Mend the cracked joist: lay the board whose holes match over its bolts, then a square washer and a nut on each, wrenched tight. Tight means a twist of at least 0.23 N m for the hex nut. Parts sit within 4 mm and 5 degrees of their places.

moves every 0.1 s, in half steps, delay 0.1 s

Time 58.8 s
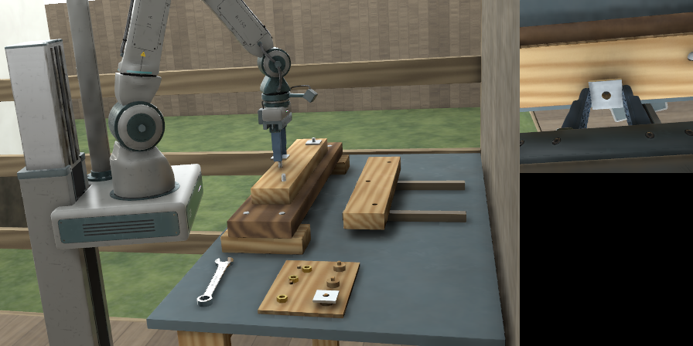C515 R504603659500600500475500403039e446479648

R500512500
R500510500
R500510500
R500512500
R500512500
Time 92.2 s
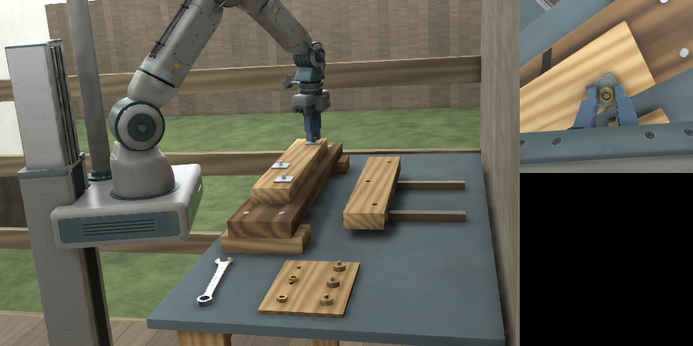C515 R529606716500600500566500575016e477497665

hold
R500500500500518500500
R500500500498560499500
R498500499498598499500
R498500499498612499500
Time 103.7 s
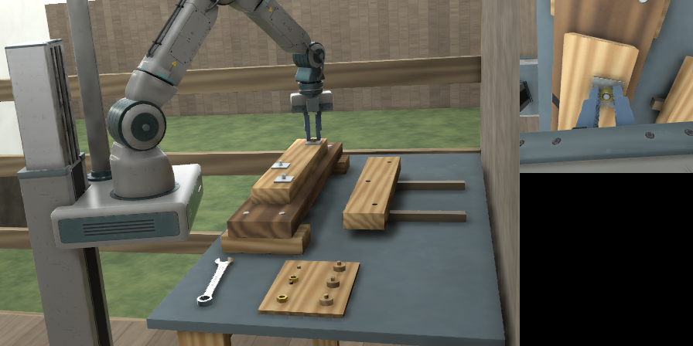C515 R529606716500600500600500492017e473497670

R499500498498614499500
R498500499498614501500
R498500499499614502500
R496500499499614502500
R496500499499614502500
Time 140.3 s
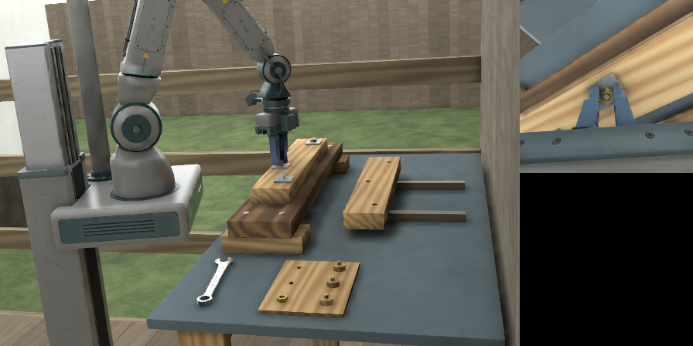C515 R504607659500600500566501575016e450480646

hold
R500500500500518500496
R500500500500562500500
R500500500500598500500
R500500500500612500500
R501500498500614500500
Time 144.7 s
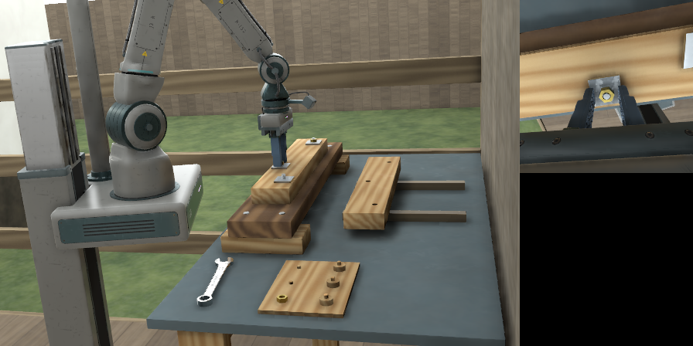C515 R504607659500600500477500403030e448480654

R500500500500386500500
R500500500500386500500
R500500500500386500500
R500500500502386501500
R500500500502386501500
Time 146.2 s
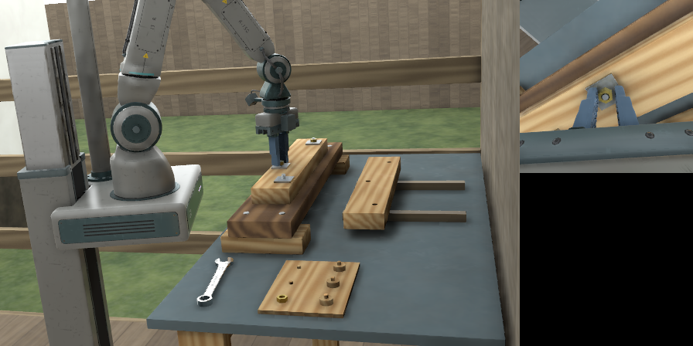C515 R504607659500600500566500575016e450480645

R502500501
R502500501500518500500
R502500501500562500496
R502500501498598499500
R502500501498612499500
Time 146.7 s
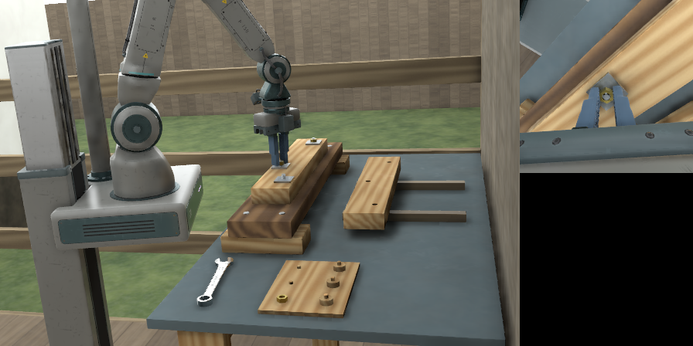C515 R504607659499600500585500553017e450480646

R502500501498614499500
R500500500500616500500
R500500500500614500500
R500500500498614499500
R500500500498614499500
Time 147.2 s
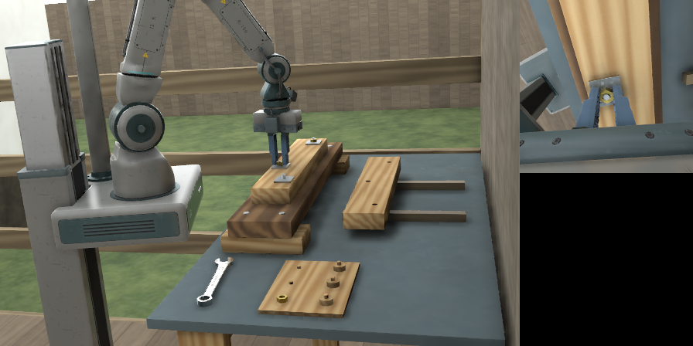C515 R504607659500600500588500453017e449480648

R500500500500614500500
R498500499500614500500e497500518
R498500499500614500500
R498500499500614500500
R498500499500614500500
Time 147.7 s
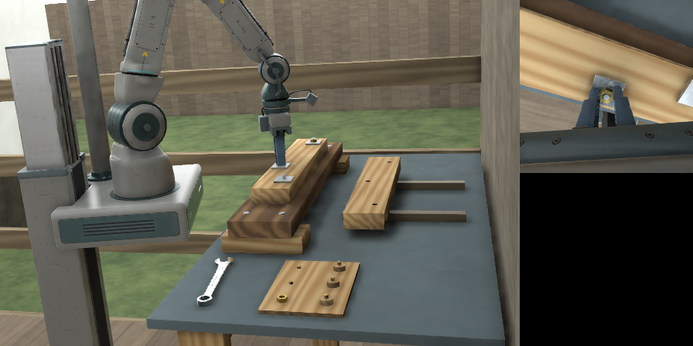C515 R504607659500600500504500400017e448480652

R498500499500614500500
R498500501499614502500
R499500502499614502500
R499500502500614500500
R499500502498614499500
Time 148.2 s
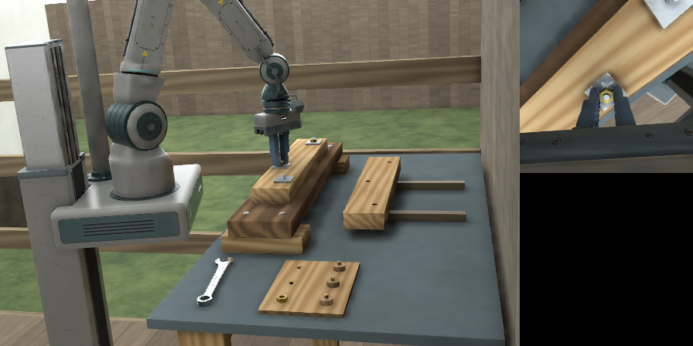C515 R504607658500600500415500447017e448481656

R499500502498614499500e494504527
R499500502500596500500
R499500502500554500500
hold
hold
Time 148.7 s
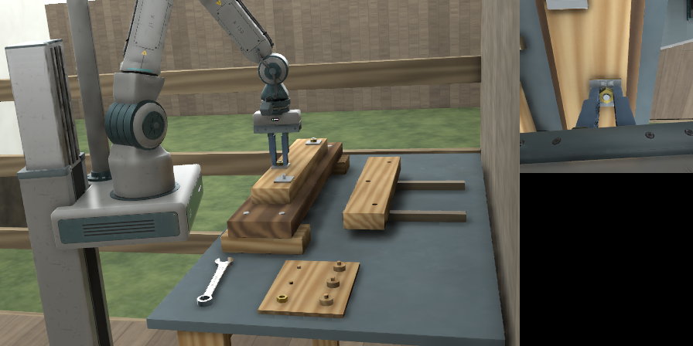C515 R504607658500600500402500521017e447481661

R501500502500500500513
hold
hold
hold
R501500498500496500500
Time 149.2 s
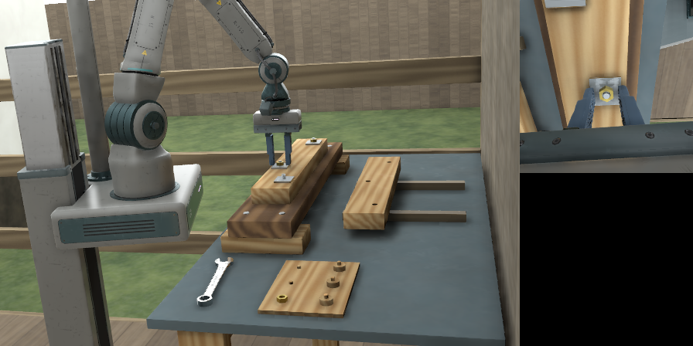C515 R504607659500600500402500521030e447481661

R501500498500462500500
R501500498502418501500
R499500498502392501500
R500500500502386501500
R499498502500386500500
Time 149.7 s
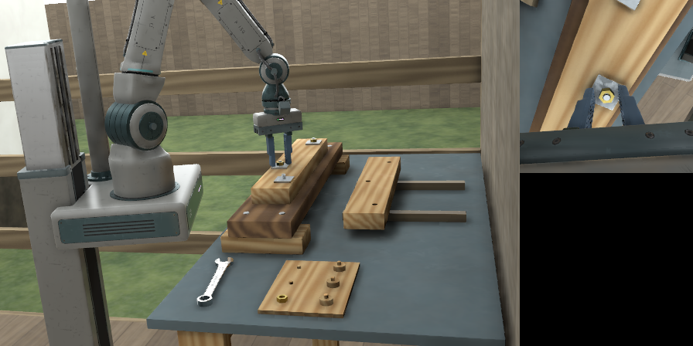C515 R504607658500600500408500462030e448481658

R500498500501386498500
R500500500502386501500
R500500500502386501500
R500500500500386500500
R498500499500386500500
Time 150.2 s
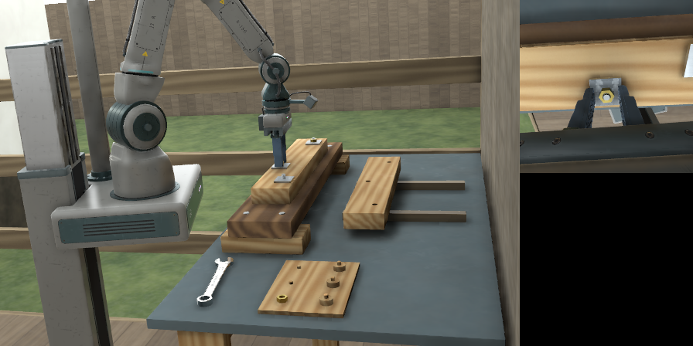C515 R504607659500600500487500401030e448480653

R500500500500386500500
R501500502502386501500
R499498502502386501500
R500498500500386500500
R500500500501386498500
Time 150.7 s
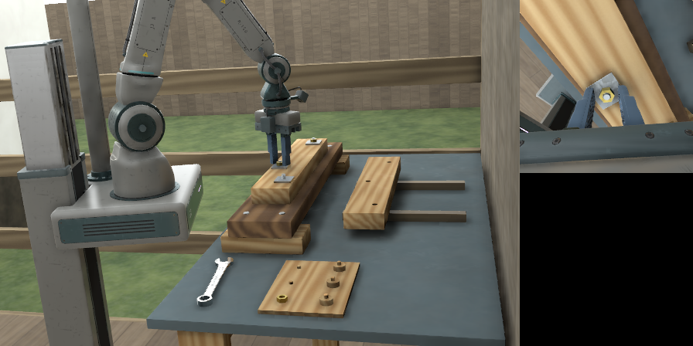C515 R504607659500600500580500439030e449480649

R500500500500388500500e501500496
R500500500500388500500
R499500502502386501500
R500500500502386501500
R501500498500388500500
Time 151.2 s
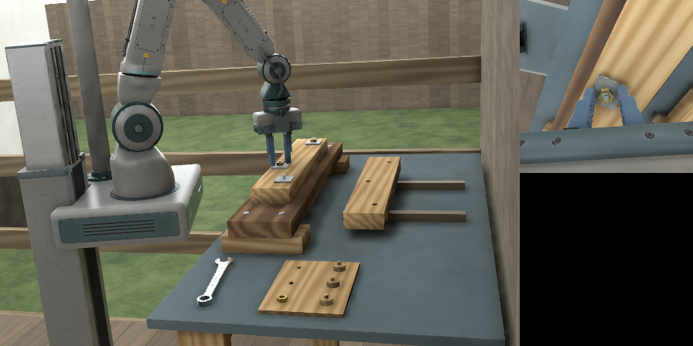C515 R504607659500600500592500538030e450480647

R500500500500424500500
R500500500500468500484
hold
hold
hold
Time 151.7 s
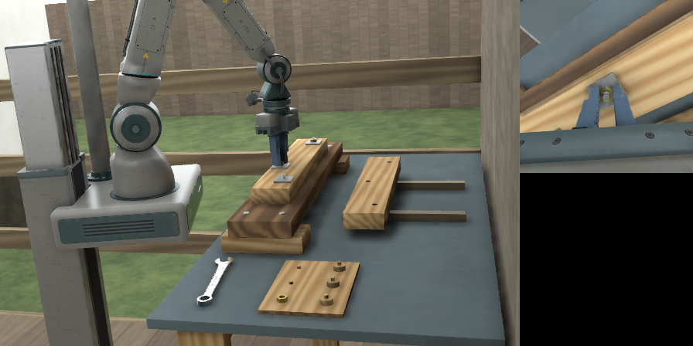C515 R504607659499600500567501575017e450480645

R501500502501504498500
R501500502501538498496
R501500502500582500500
R501500502500608500500
R499500502500614500500
R500500500500616500500
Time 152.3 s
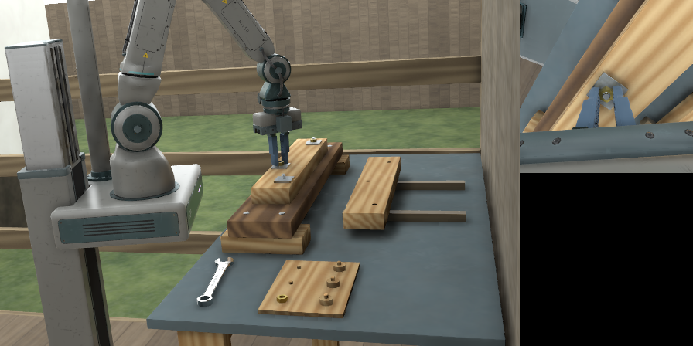C515 R504607659500600500594500535017e450480646

R500500500500616500500
R500500500500616500500
R500500500500614500500
R500500500498614499500e496502520
R500500500498614499500
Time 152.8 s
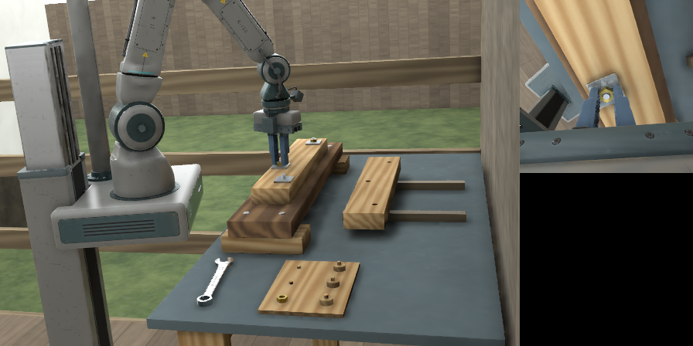C515 R504607659500600500577500436017e449480649

R500500500500614500500
R500500500500614500500
R500500500500614500500
R500500500500614500500
R500500500500614500500
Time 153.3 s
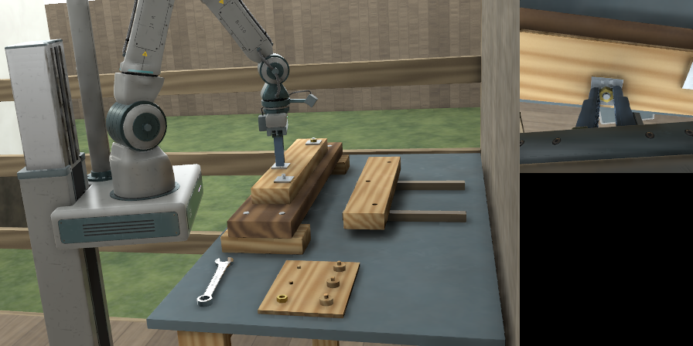C515 R504607659500600500483500401017e448480653

R500500500500614500500
R500500500500614500500
R501500498499614502500
R501500498499614502500e497504526
R501500498498610499500
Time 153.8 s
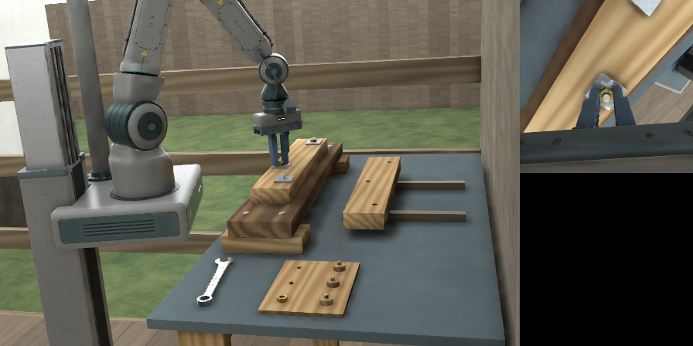C515 R504607659500600500406500466017e447481657

R501500498498576499500
hold
R501500498500508500500
R500500500500498500500
hold
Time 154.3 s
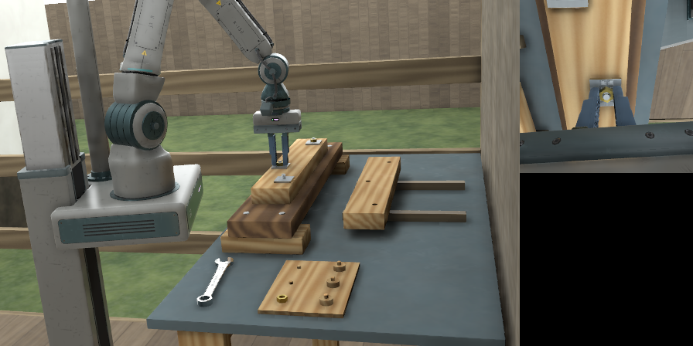C515 R504607659500600500402500519017e447481661

hold
hold
hold
R500500500500498500513
hold
hold
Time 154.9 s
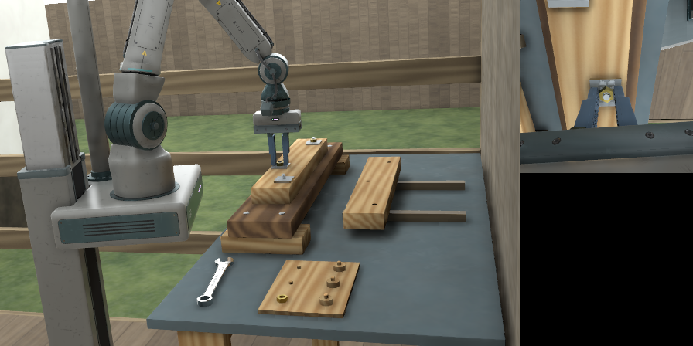C515 R504607659500600500402500518030e447481660

hold
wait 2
R501486498
R501472496
R498466485500498500500
R497470468500494500500
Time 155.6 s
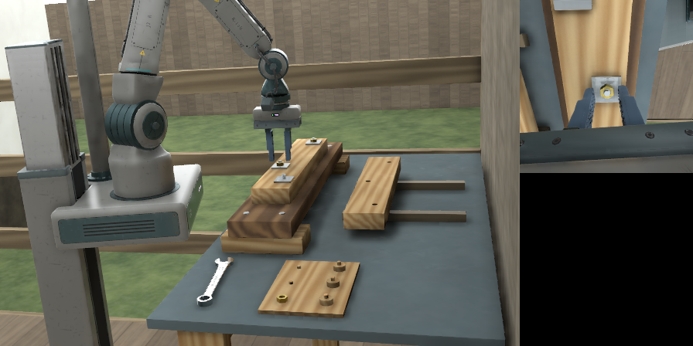C515 R504603658500600500402500517030e445480659

R499480439500490500500
R498492412500486500500
R496498391500484500500
R495498380500482500500
R494498376500482500500
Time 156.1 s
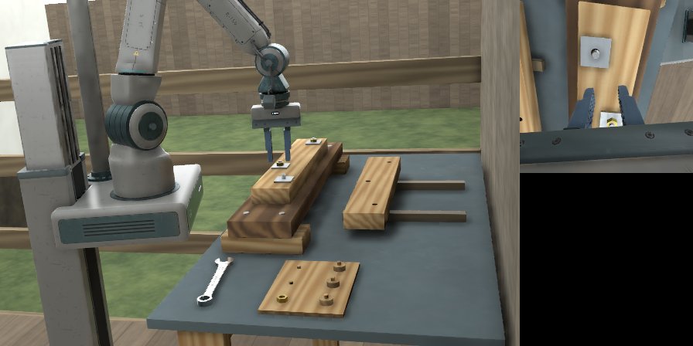C515 R503600637500600500400500506030e442478650

R494500376500482500497
R494508376500480500500
R496518376498480499500
R497528379498480499500
R495534380498480499500
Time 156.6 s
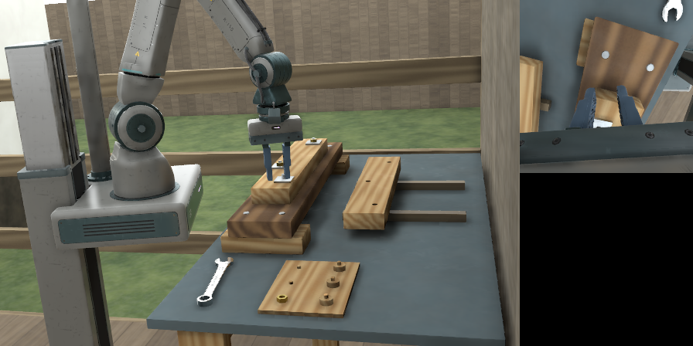C515 R502602604500600500401500489027e451480644

R495536380500482500500
R495538380500482500500
R495540380500482500500
R494540382498480499500
R494540382499480498500e546548420
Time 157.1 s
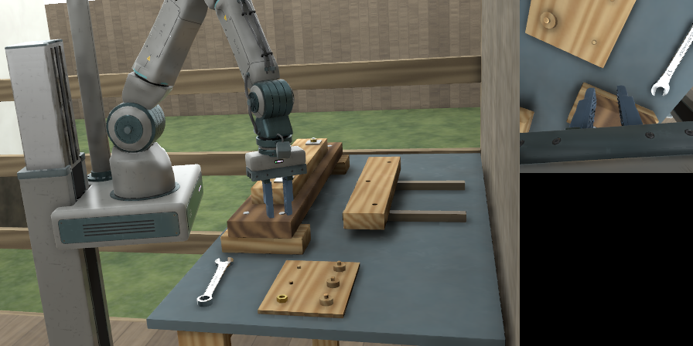C515 R500612572499600501404500472027e470489628

R494540382499482498500e539550415
R494540382498482499500
R496538384500482500500
R496534397500484500500
R496528412498488499500
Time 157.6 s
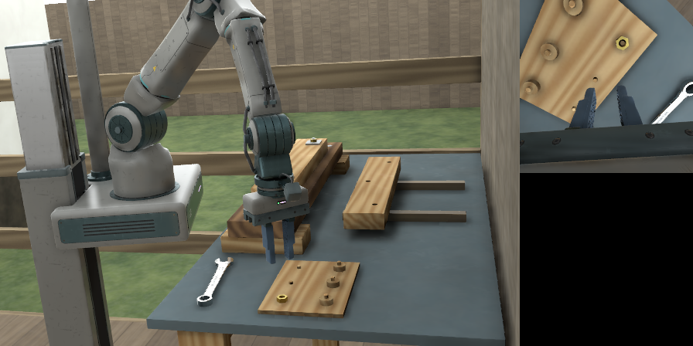C515 R499622541500600501410500456027e480503605

R497520437499490498500
R498514458499494498500
R500506479
hold
hold
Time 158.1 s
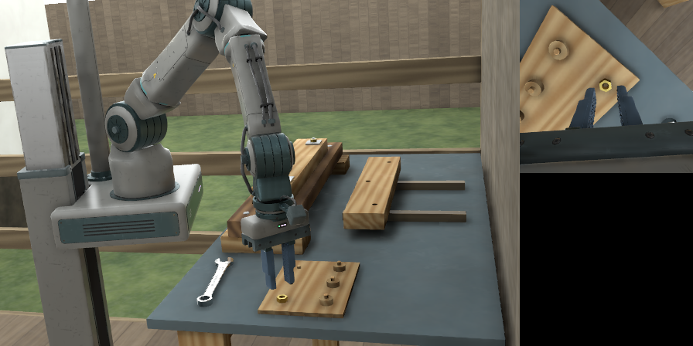C515 R498627528500600500413500450027e481512593

hold
hold
R499508502500498500500
R499516502
R500528500
R500534500499498502500
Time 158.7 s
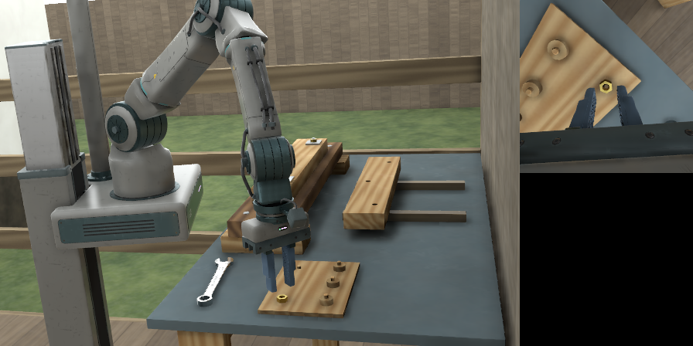C515 R498629528500600500414500450027e481512593

R500532500
R500522500
R500510500
hold
hold
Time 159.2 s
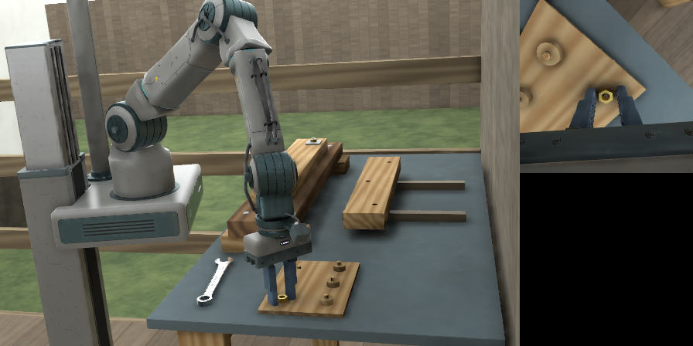C515 R498635528500600500414499449027e483516591

R500500500500500500473
hold
hold
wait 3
R500486500
R499468502500498500500
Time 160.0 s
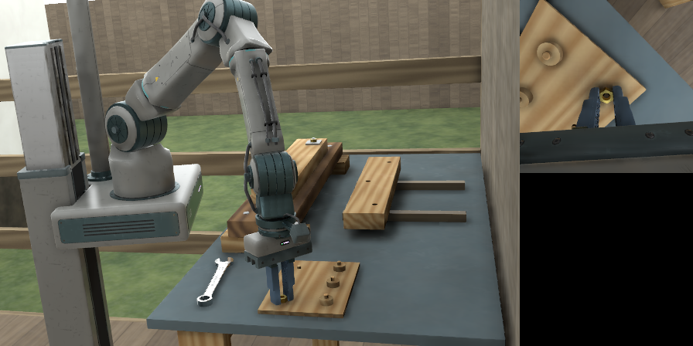C515 R498635528500600500414499449016e483516591

R499452512500488500500
R501448525500476500500
R503456549500456500500
R504468568500436500500
R501472584500420500500
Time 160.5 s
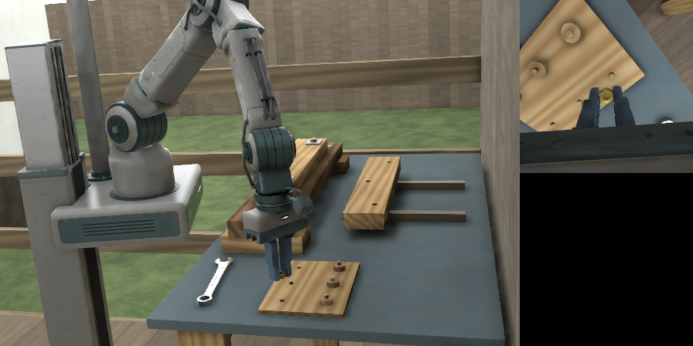C515 R499624534500600499425499434016e478507597

R503470592502412501500
R504468597502408501500e461450549
R502468596500408500500
R502468596500408500500
R502468596502408501500
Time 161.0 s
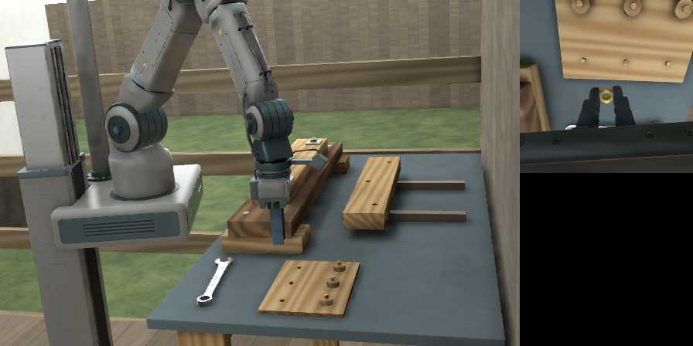C515 R499616558500600499495499400016e468493609

R502470596502408501500
R504470595502408501500
R504468597500408500500
R502470596500408500500
R502470596502408501500
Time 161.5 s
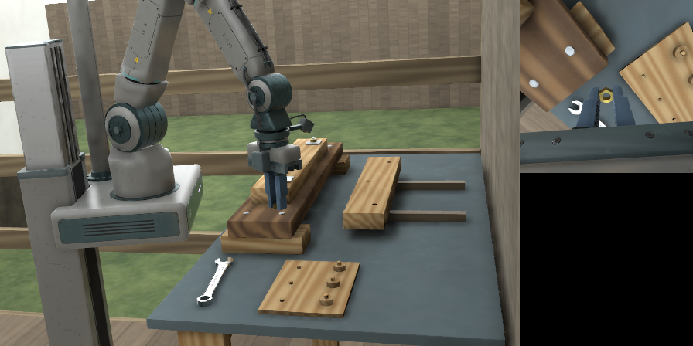C515 R500608583500600499572500431016e455484620

R502470594502408501500
R502474594502408501500
R502480596502408499500
R504488597502408501500
R502494594500410500500
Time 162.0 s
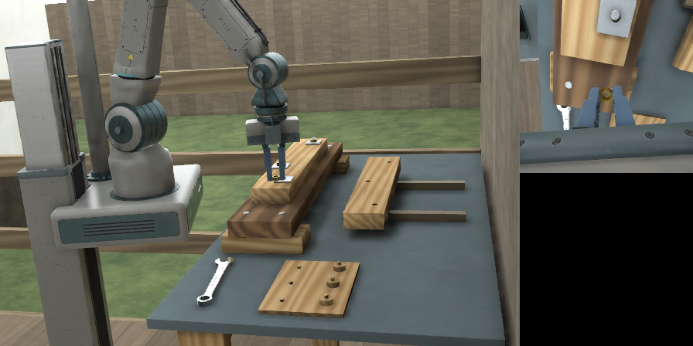C515 R500601609500600500600500509016e444479630

R502500586500418500500
R502502573502430499500
R502504552502450501500
R501504534502468501500
R500502515500484500500
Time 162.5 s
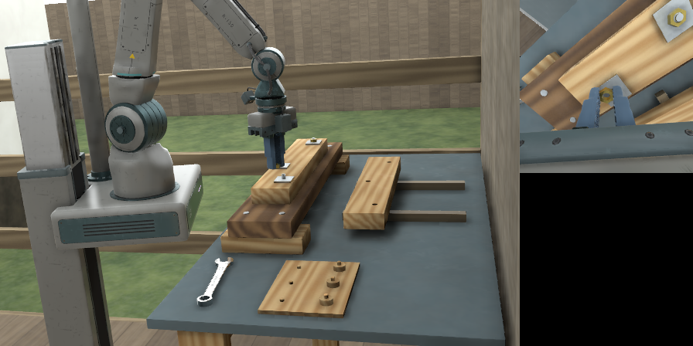C515 R501601630500600500571500570016e441478635

R501500504
hold
hold
hold
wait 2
R501500498
